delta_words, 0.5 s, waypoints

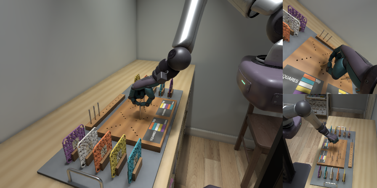R -5 326 578, -9 100 3, -94 -9 34, 0, tips 18 37 106, 20 53 107, 7 45 62, -10 43 55, -22 42 51. Base. Camera 421, 0 43 90, 100 0 0

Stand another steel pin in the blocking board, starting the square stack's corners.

R left 1 down 15 near 2t500503498i500497498m500500500r500500500l501500500 B500500500
